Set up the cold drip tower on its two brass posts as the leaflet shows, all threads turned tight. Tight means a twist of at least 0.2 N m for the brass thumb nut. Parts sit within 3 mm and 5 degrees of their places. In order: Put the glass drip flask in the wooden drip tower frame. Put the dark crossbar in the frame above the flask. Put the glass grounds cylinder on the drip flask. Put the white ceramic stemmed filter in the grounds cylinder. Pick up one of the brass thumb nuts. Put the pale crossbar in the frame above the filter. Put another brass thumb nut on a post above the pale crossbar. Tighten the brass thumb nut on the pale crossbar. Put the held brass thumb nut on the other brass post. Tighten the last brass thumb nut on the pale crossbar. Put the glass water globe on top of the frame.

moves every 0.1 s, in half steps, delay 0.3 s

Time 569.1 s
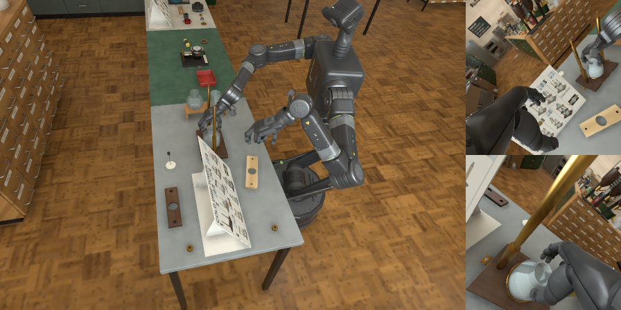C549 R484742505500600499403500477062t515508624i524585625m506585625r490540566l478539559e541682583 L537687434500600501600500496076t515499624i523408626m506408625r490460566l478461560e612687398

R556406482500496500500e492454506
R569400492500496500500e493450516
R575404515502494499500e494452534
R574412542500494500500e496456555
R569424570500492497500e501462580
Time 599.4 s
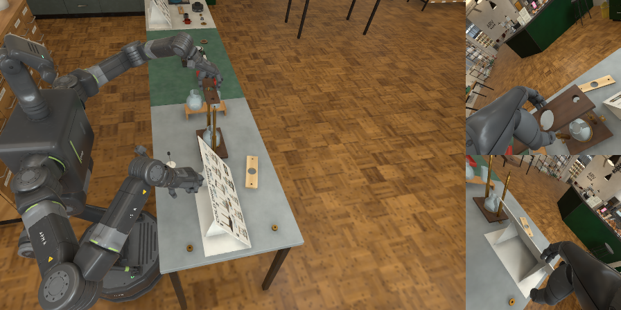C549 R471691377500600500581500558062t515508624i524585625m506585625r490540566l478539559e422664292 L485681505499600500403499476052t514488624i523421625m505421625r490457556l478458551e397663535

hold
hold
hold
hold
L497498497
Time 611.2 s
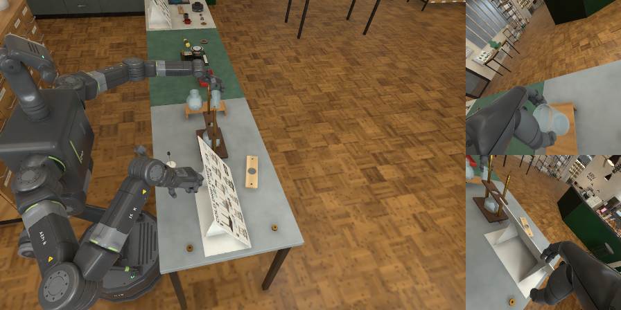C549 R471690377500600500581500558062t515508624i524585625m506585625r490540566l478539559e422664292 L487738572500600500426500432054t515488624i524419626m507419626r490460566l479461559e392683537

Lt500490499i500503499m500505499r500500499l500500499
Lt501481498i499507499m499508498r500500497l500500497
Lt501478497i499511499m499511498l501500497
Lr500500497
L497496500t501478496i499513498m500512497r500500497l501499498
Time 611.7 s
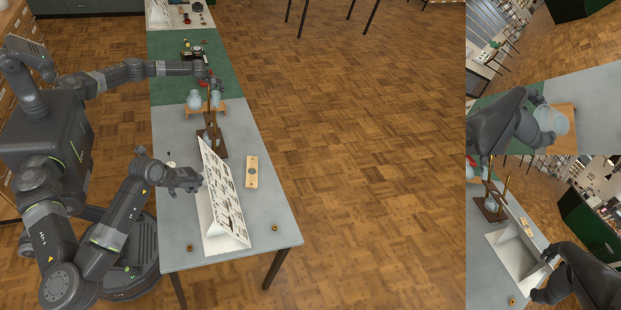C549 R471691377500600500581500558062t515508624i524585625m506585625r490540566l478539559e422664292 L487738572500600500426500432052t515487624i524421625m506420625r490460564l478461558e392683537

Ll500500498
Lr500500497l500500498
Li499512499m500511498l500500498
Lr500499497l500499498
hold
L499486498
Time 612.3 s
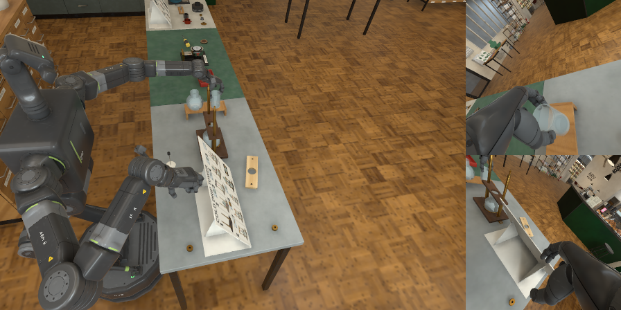C549 R471691377500600500581500558062t515508624i524585625m506585625r490540566l478539559e422664292 L486738572500600500426500432050t515486624i524422625m506420625r491460560l479460554e392683537

L499468498r499499499l500499498
L499440498500502500500
L499414496
L500390487500504500500r500499499
L497380481500506500500
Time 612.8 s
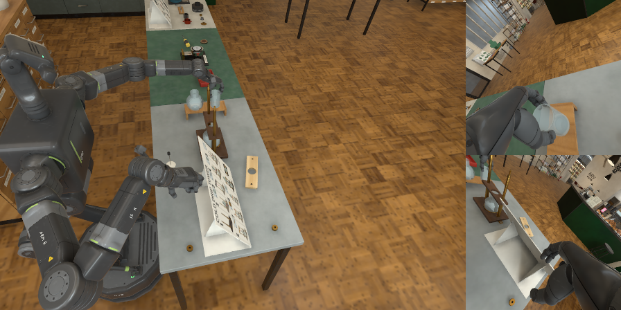C549 R471691377500600500581500558062t515508624i524585625m506585625r490540566l478539559e422664292 L486735572500600500427500432050t515486624i524422626m506420625r490458557l478459551e391681537

L491376471500510500500
L485380463500512500500
L476386450500516500500e477462514
L468394440500520500500e472460516
L461404428498524501500e466468515
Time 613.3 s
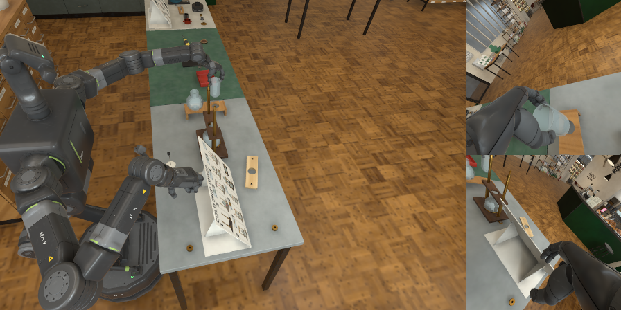C549 R471691377500600500581500558062t515508624i524585625m506585625r490540566l478539559e422664292 L485707567500600500422500437050t515486624i524422626m506420625r490457556l478459551e389672540

L453414419498528501500
L447428411498530501500
L442440405500532500500
L438452401500532500500
L437460396498534501500
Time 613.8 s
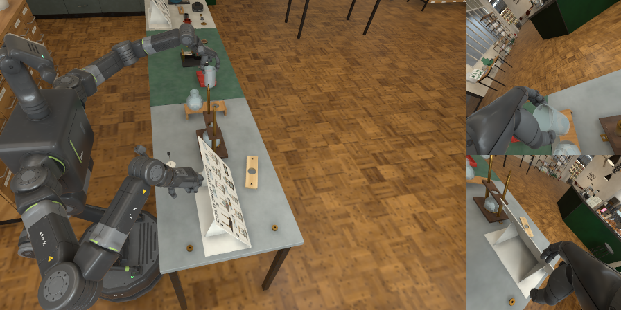C549 R471691377500600500581500558062t515508624i524585625m506585625r490540566l478539559e422664292 L476685550500600500411500454050t515486624i524422626m506420625r490457556l478459551e381665544

L446474391498534501500
L459490386498538501500
L486514387498538501500
L519538395498534501500e528510493
L550560414498526501500
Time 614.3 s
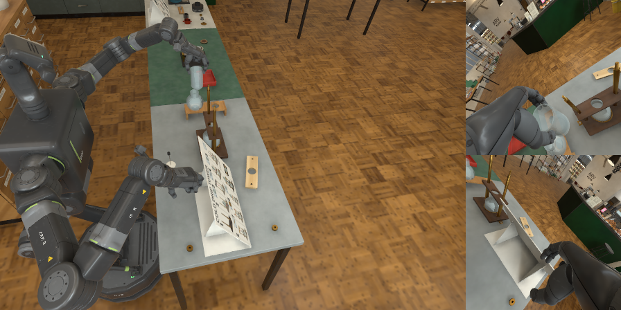C549 R471690377500600500581500558062t515508624i524585625m506585625r490540566l478539559e422664292 L463677528501600500403501477050t515486624i524422626m506420625r490457556l478459551e373664546

L570574437498518501500
L580578459497512500500
L582578476499508498500
L569568486
L546554493
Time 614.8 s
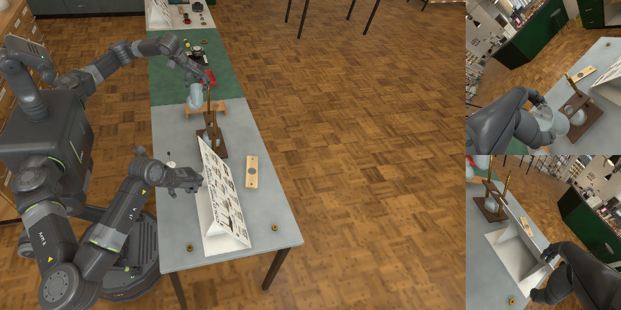C549 R471691377500600500581500558062t515508624i524585625m506585625r490540566l478539559e422664292 L474691507499600500400499500050t515486624i524422626m506420625r490457556l478459551e384669542

L525536495
hold
L500502500
hold
hold
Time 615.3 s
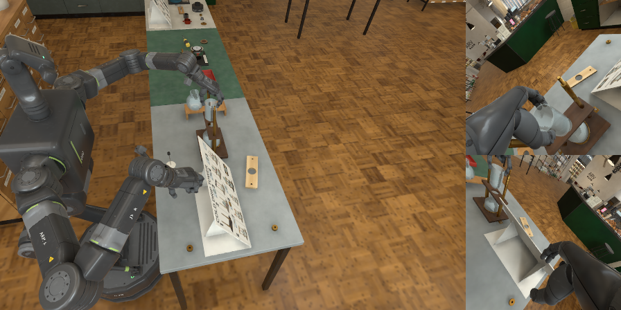C549 R471691377500600500581500558062t515508624i524585625m506585625r490540566l478539559e422664292 L485703505500600499400500502050t515486624i524422626m506420625r490457556l478459551e391674538

hold
hold
L499506498
L497516497499502498500
L496526495
L496528498
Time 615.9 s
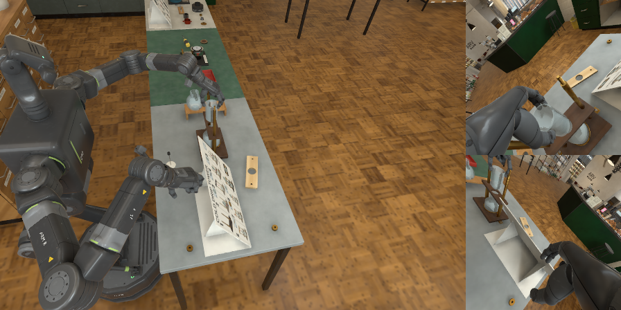C549 R471691377500600500581500558062t515508624i524585625m506585625r490540566l478539559e422664292 L485704505500600499400500502050t515486624i524422626m506420625r490457556l478459551e391674538

L499528498
L499524498
L499518498
L497512500
L497506500
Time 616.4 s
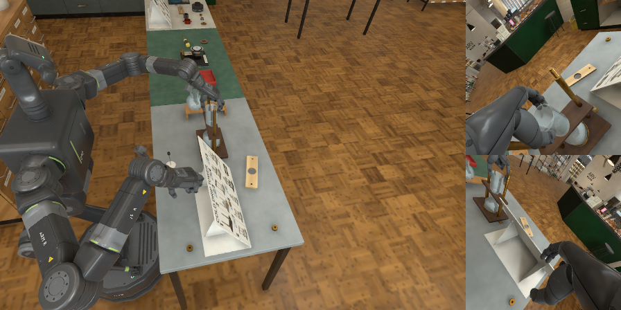C549 R471691377500600500581500558062t515508624i524585625m506585625r490540566l478539559e422664292 L485711504501600499400501503050t515486624i524422626m506420625r490457556l478459551e390677539

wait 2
Lt500483498i499509499m500509498
Lt500494500i500503500m500503500
Lt500501500i500499500m500499500
Lt500501500i500499500
Lt500501500i500498500m500498500
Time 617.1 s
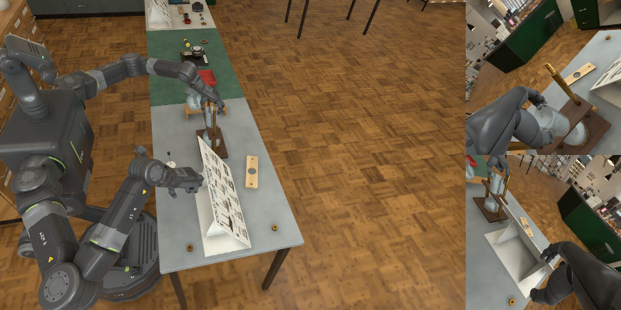C549 R471691377500600500581500558062t515508624i524585625m506585625r490540566l478539559e422664292 L485713504501600499400501503055t515489625i524420626m506418626r490457556l478459551e390678539

Lt500502500i500498500m500498500
Lt500505500i500494500m500494500r500501501l500501501
Lt500508500i500491500m500491500r500503503
Lm500494500r500502506l500501504
hold
Lr500500503l501501506
Lr500500502
Lr500500502l501501504
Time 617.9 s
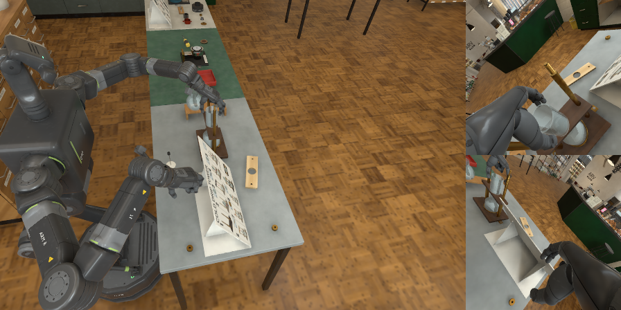C549 R471691377500600500581500558062t515508624i524585625m506585625r490540566l478539559e422664292 L485713504501600499400501503071t515496625i524410626m506410626r490460561l478460553e390678539

Lr500500502l500500502
L497494500r500500502e498492501
L497478500r500500502e501484502
L493456501
L479430499500502500500
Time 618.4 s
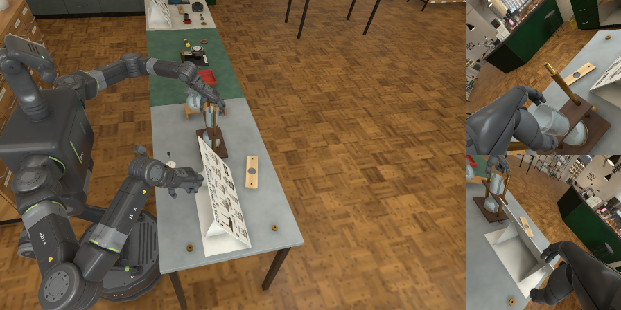C549 R471691377500600500581500558062t515508624i524585625m506585625r490540566l478539559e422664292 L485713504501600499400501503072t515497625i524410626m506410626r490460565l478461559e390678539

L456416495500506500500
L431434474500518500500
L411468452500532500500
L405508433501540502500
L407534426501542502500
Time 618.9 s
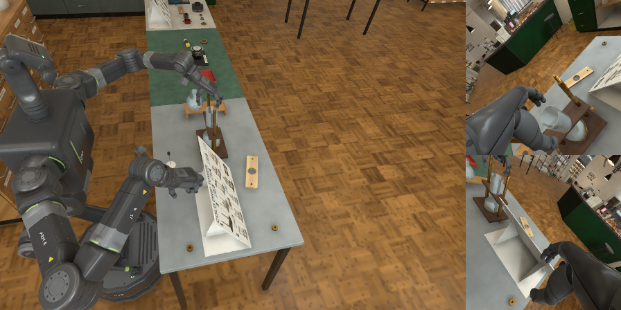C549 R471691377500600500581500558062t515508624i524585625m506585625r490540566l478539559e422664292 L478698503501600499400501508072t515497625i524410626m506410626r490460566l478461560e386672541

L414552426500542503500
L419560424500544503500
L423566426498542501500e468512508
L424572428500542500500
L428578432500538500500
